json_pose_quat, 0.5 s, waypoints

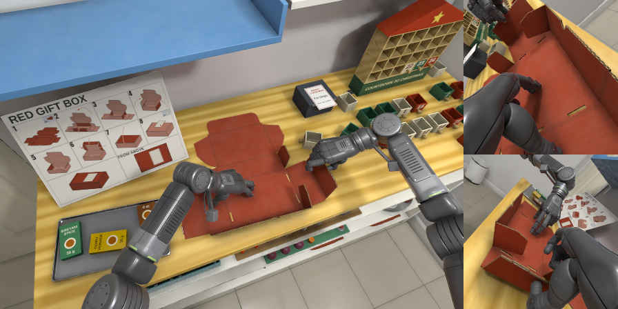R 547 -242 80, 5 33 -94, -2 94 33, 31, tips 15 15 107, 16 78 107, 6 44 74, -10 40 66, -21 39 60. L 542 20 15, 7 -2 -100, -12 99 -3, 96, tips 15 12 122, 23 -106 124, 6 -106 125, -10 -40 66, -22 -39 60. Base. Camera 188 117 795, 55 -14 -83, -22 -97 2
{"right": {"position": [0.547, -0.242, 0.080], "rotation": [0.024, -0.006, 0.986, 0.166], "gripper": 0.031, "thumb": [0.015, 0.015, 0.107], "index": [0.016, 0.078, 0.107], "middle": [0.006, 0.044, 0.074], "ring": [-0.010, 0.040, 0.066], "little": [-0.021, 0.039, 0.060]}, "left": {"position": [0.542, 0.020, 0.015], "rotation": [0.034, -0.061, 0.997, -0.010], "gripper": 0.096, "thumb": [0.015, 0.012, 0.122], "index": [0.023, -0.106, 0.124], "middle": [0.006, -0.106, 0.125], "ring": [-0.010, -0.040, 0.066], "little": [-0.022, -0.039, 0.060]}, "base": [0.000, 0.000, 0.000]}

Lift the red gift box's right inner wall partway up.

{"right": {"position": [0.547, -0.226, 0.082], "rotation": [0.024, -0.005, 0.980, 0.197], "thumb": [0.016, 0.015, 0.107], "index": [0.015, 0.079, 0.107]}, "left": {"position": [0.541, 0.023, -0.001], "rotation": [0.026, -0.063, 0.998, 0.004], "gripper": 0.088, "thumb": [0.015, 0.008, 0.123], "middle": [0.005, -0.100, 0.127], "ring": [-0.010, -0.041, 0.066], "little": [-0.021, -0.039, 0.059]}, "base": [-0.001, 0.000, 0.000]}
